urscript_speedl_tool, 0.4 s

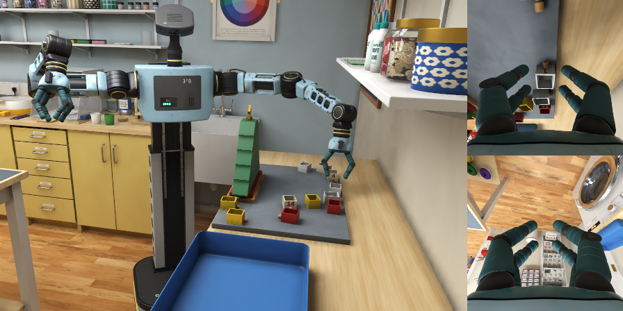R -547 236 1121, 0 91 -42, 100 0 2, 22, tips 18 -19 131, 19 20 131, -19 19 131, -19 -19 131. L 389 458 1282, -8 97 -21, 96 1 -28, 48, tips 19 32 131, 19 -32 131, -19 -32 131, -19 32 131. Base. Camera 1417, 1 30 95, 100 -2 0

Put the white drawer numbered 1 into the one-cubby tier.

speedl(in_tool([0.001, 0.000, -0.001, 0.00, 0.00, 0.00]), a=5) # right
rq_move(204) # right
set_thumb([0.000, 0.000, 0.000]) # right
set_index([0.000, 0.000, 0.000]) # right
set_middle([0.000, 0.000, 0.000]) # right
set_ring([0.000, 0.000, 0.000]) # right
speedl(in_tool([0.000, -0.002, 0.000, 0.00, 0.00, 0.00]), a=5) # left
rq_move(146) # left
set_thumb([0.000, 0.000, 0.000]) # left
set_index([0.000, 0.000, 0.000]) # left
set_middle([0.000, 0.000, 0.000]) # left
set_ring([0.000, 0.000, 0.000]) # left
set_base([0.000, 0.000, 0.000])
